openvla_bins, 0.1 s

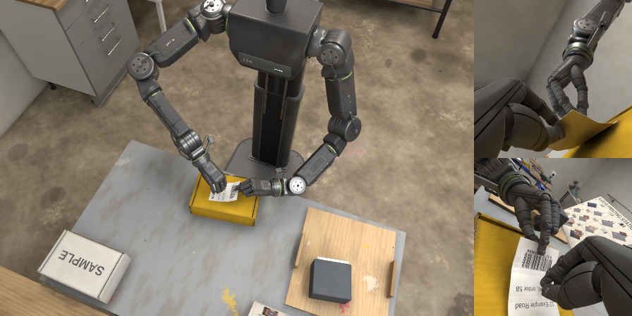R -56 102 1277, 18 67 72, 66 46 -60, 0, tips 12 38 103, 18 45 106, 3 42 105, -10 42 102, -23 44 92. L 3 113 1269, -87 34 37, 48 37 79, 0, tips 13 -37 104, 15 -45 105, 5 -38 53, -8 -36 47, -18 -35 43. Base. Camera 2109, -1 -53 -85

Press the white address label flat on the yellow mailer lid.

128 128 128 128 128 128 0 128 128 128 128 128 128 128 128 128 128 128 128 128 128 128 128 128 128 128 128 128 0 128 128 128 128 128 128 128 128 128 128 128 128 128 128 128 128 128 128
